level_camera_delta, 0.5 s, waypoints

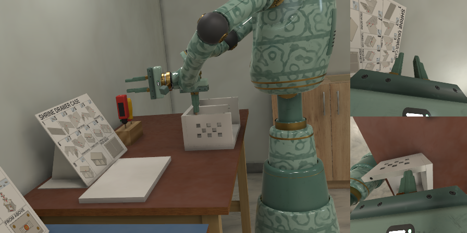R 50 327 1646, 0 100 0, -98 0 21, 0. L -185 183 1488, -100 1 7, -1 -100 0, 26. Base. Camera 1297, -2 21 98, 99 11 0

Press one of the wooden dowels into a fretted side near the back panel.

R507482528501501498501 L497502499500499499500 B500500500
